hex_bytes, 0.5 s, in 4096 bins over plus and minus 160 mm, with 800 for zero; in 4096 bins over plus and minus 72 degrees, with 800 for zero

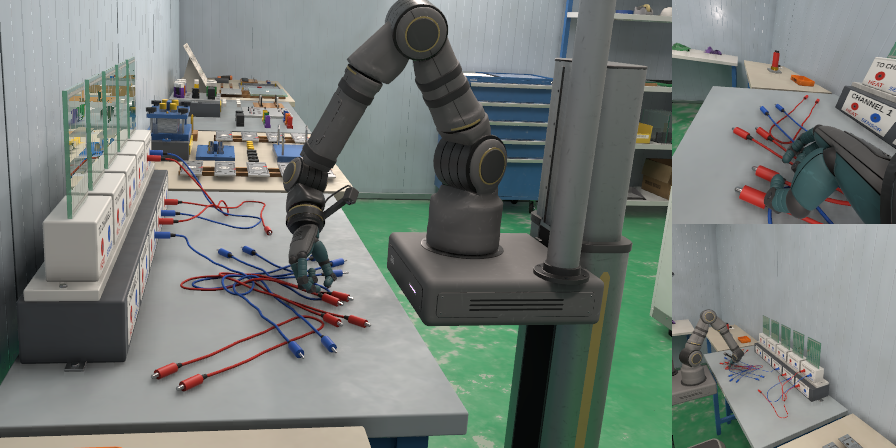R 1 419 1137, 47 84 -29, -52 0 -85, 10, tips 14 23 91, 15 55 92, 5 36 63. Base. Camera 439, 1 26 97, 100 -5 0

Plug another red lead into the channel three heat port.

7CC7E886E800800800FFF80F8627DD80D79F7E48007FF7DE800800800
